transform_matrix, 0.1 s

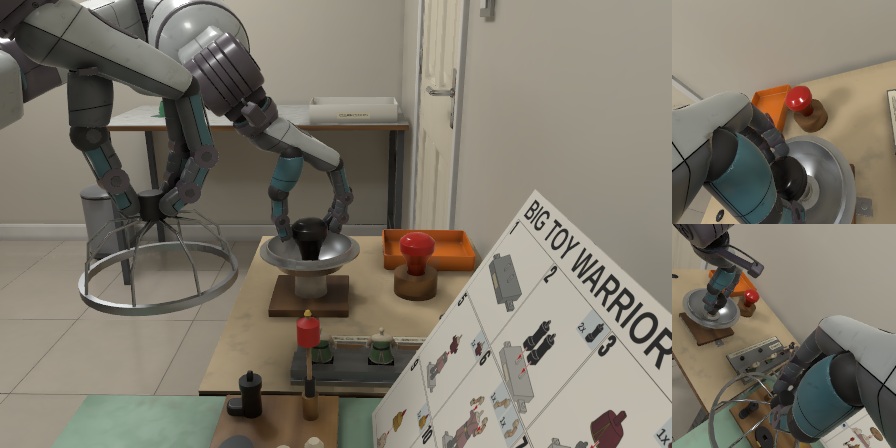R 521 79 270, 1 0 -100, 76 65 1, 14, tips 21 40 153, 30 75 155, 6 73 155. L 576 403 127, -2 -1 -100, -72 -69 2, 60, tips 21 -18 153, 30 -98 155, 5 -98 155. Camera 803 -352 416, -23 91 -34, 97 24 -1
right matrix: -0.646 0.763 0.006 0.521 0.763 0.646 0.005 0.079 0.000 0.007 -1.000 0.270; gripper: 0.014; thumb: 0.021 0.040 0.153; index: 0.030 0.075 0.155; middle: 0.006 0.073 0.155
left matrix: 0.694 -0.720 -0.017 0.576 -0.720 -0.694 -0.007 0.403 -0.007 0.017 -1.000 0.127; gripper: 0.060; thumb: 0.021 -0.018 0.153; index: 0.030 -0.098 0.155; middle: 0.005 -0.098 0.155

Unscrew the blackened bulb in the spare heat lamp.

right matrix: -0.646 0.763 0.005 0.522 0.763 0.646 0.003 0.078 -0.001 0.006 -1.000 0.270; gripper: 0.000; thumb: 0.023 0.053 0.149; index: 0.029 0.064 0.152; middle: 0.006 0.069 0.153
left matrix: 0.440 -0.898 -0.006 0.575 -0.898 -0.440 -0.011 0.403 0.007 0.010 -1.000 0.128; thumb: 0.021 -0.017 0.153; index: 0.030 -0.099 0.155; middle: 0.005 -0.099 0.155
